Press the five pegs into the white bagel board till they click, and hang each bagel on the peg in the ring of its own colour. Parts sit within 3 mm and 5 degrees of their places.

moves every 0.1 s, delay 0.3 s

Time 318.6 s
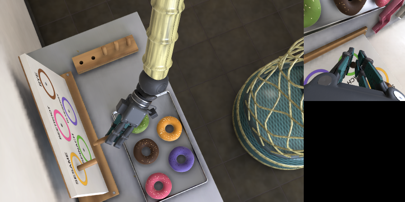C575 R473828304447553434514429431014e528697403

R493501497
hold
hold
hold
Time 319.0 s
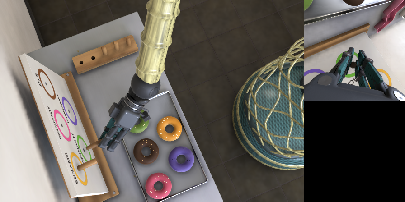C575 R467829301448553434517430430014e528700401

hold
hold
hold
R497500498
R494501496500501499500
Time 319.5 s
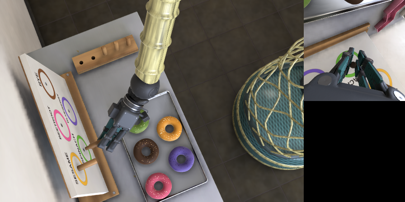C575 R467829301448553434517430430014e528700401

R492502495e498506500
R492502496
R491501496
R490501496
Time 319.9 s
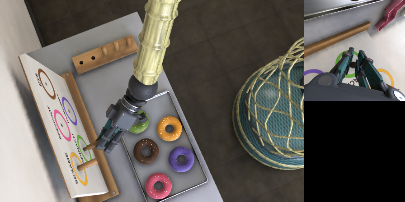C575 R465830300447554434517430430014e527701400

R489501495
R488501494
R489501495
R491501496
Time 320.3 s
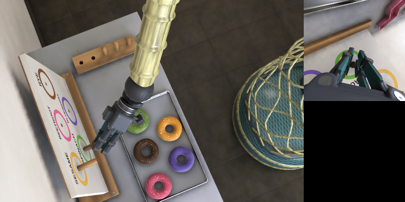C575 R463830299448554434516430430014e527703400

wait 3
R493501497
R496500498
R499500499
R501499500
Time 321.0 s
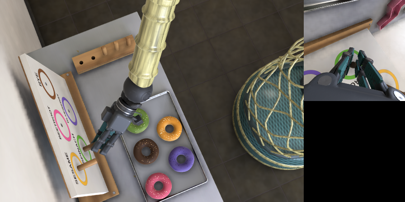C575 R462830298448554434516430430014e527704400

R502499500
hold
hold
R502499500500500501514
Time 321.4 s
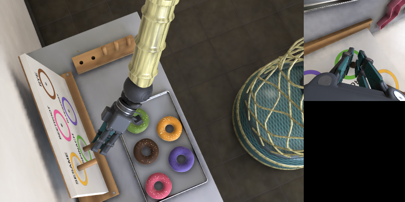C575 R462830298448554434516430430014e527703400

hold
hold
hold
R505500502
R514498506e501494507
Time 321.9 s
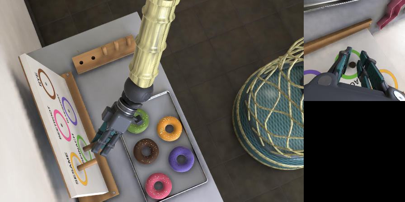C575 R462830298447554434516430430029e527703399

R525494511499501499500e503487509
R535492516498503497500e506480508
R536491518495507495500e506480509
R530492517493511492500e504485511
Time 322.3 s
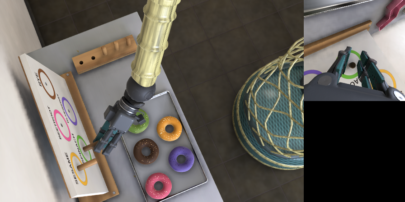C575 R465830300447554434516430430028e527702400

R521492516492514490500e503489514
R517491517491515489500e502491518
R515489519491514490500e502491522
R512487521491514490500e502491525
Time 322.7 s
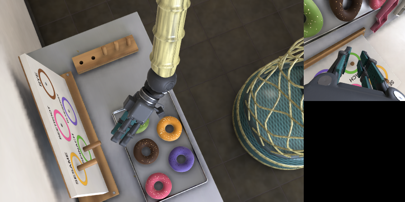C575 R479827307445553436504425434028e529694404

R508488522492514489500e502492526
R504487523492515489500e503492528
R501487524491515490500e503494529
R498488524491514490500e504495530
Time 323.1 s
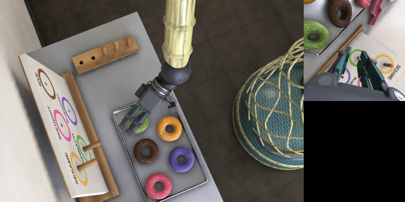C575 R485822315440554441479418447028e530690413

R495488524491514490500e504495529
R492489524491515490500e504496528
R491490523492514490500e505496527
R490491522492514489500e506496526
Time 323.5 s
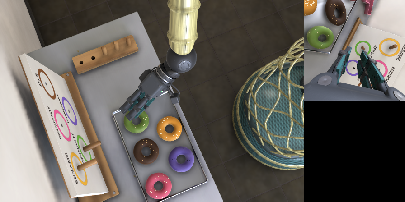C575 R486817325436556448456417465028e532687426

R488491523491515489500e506497525
R487493523491515490500e505499524
R487494522492514490500e505499522
R486495522492514490500
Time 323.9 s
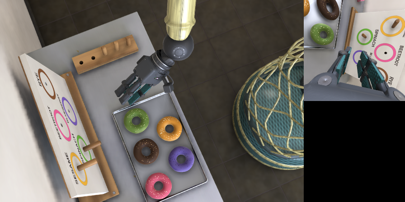C575 R482812336435560454438423487028e534685438

R486496523492515490500
R486498523492515490500
R485499522491514490500e505501519
R485500522491514490500e504504518
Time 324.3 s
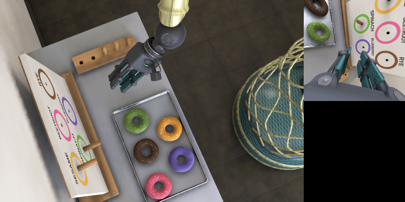C575 R476809346435564460427433512028e537685448

R485502523491515490500e503503515
R486504522492515490500e503502512
R487507522492514490500e502504511
R487508522492514490500e502504510
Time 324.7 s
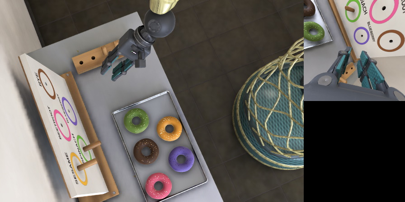C575 R471809355437569464423446533028e539685456

R488509522491515489500e501505509
R490512521491515489500
R491514520492514490500
R492516520492514490500
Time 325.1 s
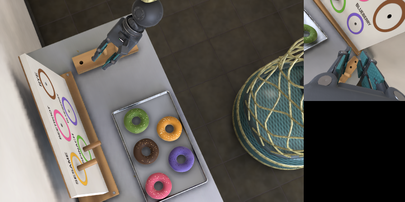C575 R464812366441574469426466558028e540687461

R494517518492514490500
R495517517492513491500e498513509
R497518515494510493500
R499517514497507496500
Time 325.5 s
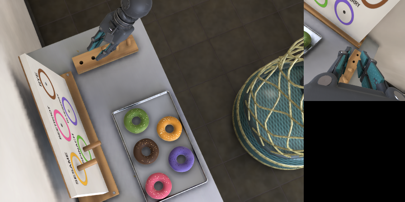C575 R460818375447579471437486577028e540690464

R500512509499503498500
hold
R501500500500500500500
hold
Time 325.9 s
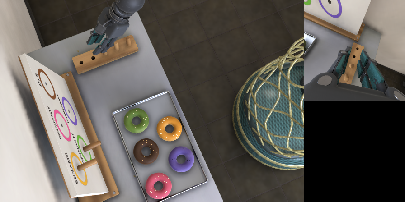C575 R458825381450582471448499586028e539695467

R500500500
hold
hold
hold
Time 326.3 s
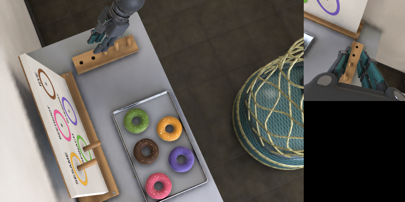C575 R458827383451582472450500587028e539696468

R500500500
hold
hold
hold
hold
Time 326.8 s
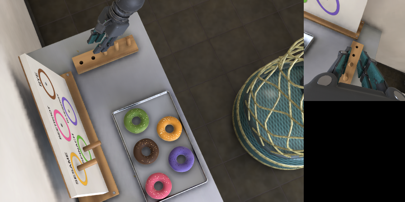C575 R458827383451582472450500587028e538696468

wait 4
R501499499
hold
hold
hold
R501508500
R501517500
R500524499
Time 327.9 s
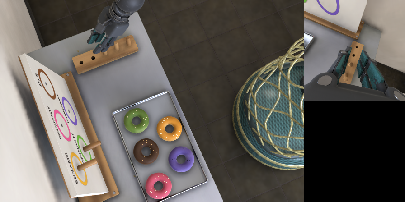C575 R458827383451582472450500587028e539696468

R500525499e493527507
R500522499e495524508
R501516500e496517504
R501508500
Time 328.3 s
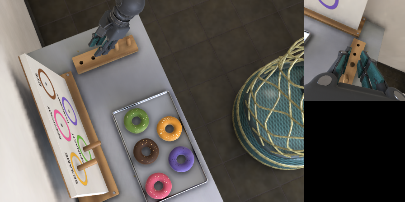C575 R458834383451582472450500587028e536701468

hold
hold
R500499499500500500472
hold
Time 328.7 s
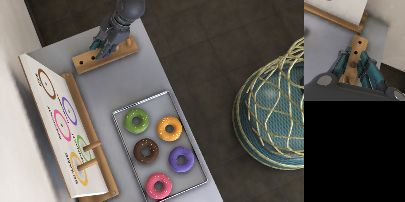C575 R458841383451582472450500587028e535709470

hold
R501499500
hold
hold
